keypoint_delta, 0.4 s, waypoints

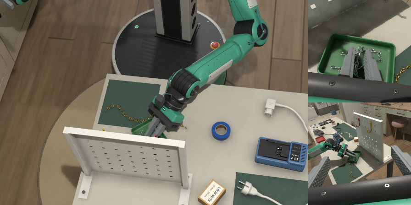R -564 1116 963, 76 19 -62, -63 -1 -77, 110. L -142 1480 743, -57 62 -54, -60 14 79, 17. Camera 2332, -8 86 50, 100 9 0

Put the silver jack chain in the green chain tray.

R499500500501500500501501500 L500499501489503513511497485
